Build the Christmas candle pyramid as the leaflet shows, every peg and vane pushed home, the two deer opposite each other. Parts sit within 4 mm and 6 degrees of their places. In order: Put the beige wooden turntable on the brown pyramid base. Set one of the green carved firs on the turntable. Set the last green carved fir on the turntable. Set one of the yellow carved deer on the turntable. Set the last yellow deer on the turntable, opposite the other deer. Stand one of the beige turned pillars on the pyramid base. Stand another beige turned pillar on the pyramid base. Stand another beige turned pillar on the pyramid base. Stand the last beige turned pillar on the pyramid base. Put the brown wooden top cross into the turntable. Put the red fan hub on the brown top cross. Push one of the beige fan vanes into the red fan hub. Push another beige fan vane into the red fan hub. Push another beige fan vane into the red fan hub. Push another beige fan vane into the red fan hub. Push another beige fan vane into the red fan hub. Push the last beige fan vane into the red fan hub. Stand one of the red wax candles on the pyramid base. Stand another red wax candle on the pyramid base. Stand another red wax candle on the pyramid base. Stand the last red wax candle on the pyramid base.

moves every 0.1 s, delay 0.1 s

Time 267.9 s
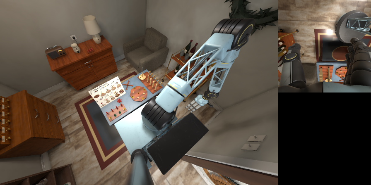C561 R650736348500600500418500443152t500408676i530590678m500590678r470590678e603562364

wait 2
R500499500e497501500
Re495502501
Re493503501
R499499500e491503501
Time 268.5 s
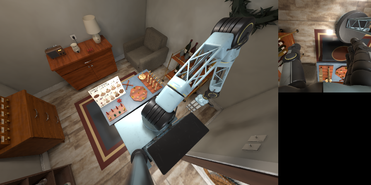C561 R650734348500600500418500443152t500408676i530590678m500590678r470590678e602560364

Re489505501
Re488506501
Re487507501
Re486507501
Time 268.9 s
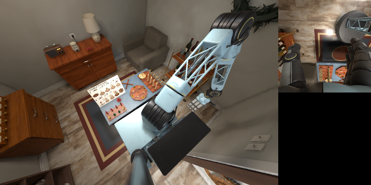C561 R650727348500600500418501443152t500408676i530590678m500590678r470590678e598555364

Re486508501
Re486508501
Re486508500
Re486509500
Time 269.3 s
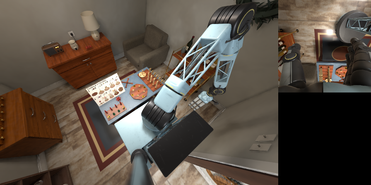C561 R650718348500600500418501443152t500408676i530590678m500590678r470590678e592550364

R500500500e486509500
Re487509499
R500501500e489508499
Re492506500
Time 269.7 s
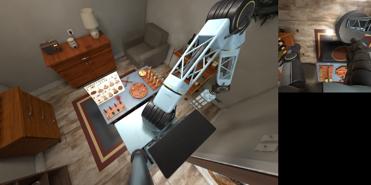C561 R650710348500600500418501443152t500408676i530590678m500590678r470590678e587545364

Re495505500
hold
hold
hold
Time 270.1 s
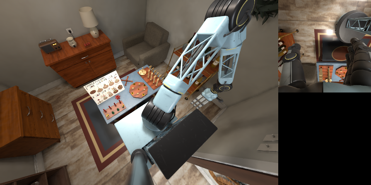C561 R650707348500600500418500443152t500408676i530590678m500590678r470590678e584543364

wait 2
Ri500505498r500505498
Ri500516492r500516492
Ri500522488r500522488
Ri500523486r500523486
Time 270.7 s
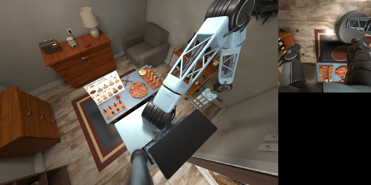C561 R650707348500600500418500443152t500408676i530595676m500590678r470595676e584543364

Ri500516489r500516489
Ri500513490r500513490
Ri500509493r500509493
hold
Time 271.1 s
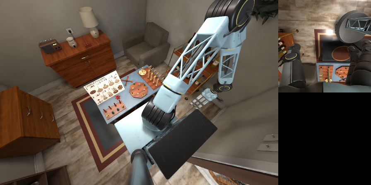C561 R650707348500600500418500443152t500407676i530619662m500590678r470619662e584543364

R499500501500499500500t500502500m500499500
R493501509498494501500t500505500m500495500
R486502519496488502500t500508500m500492500
R476505532493481502500t500510500m500490500
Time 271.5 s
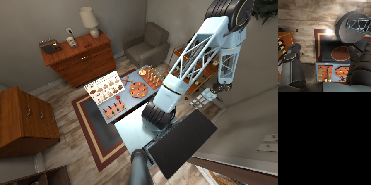C561 R649707349500600499420499440152t500409676i530625657m500588678r470625657e583544365

R470507539491475503500t500511500m500490500
R465507543491472504500t500509499m500490499
R465507544491471504500t500507499m500490499
R464508544491471504500t500506499m500490499
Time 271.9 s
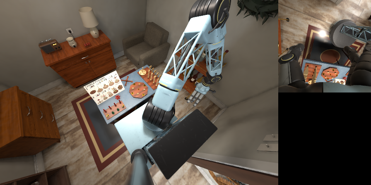C561 R637709364498599488444489418130t500422676i530625657m500575679r470625657e570548377

R464508544491471504500t500506500m500489500
R464508543491472504500t500507500m500489500e458515524
R464508542491472503500t500508500m500488500e459515521
R463508541492471503500t500509500m500488500e458515520
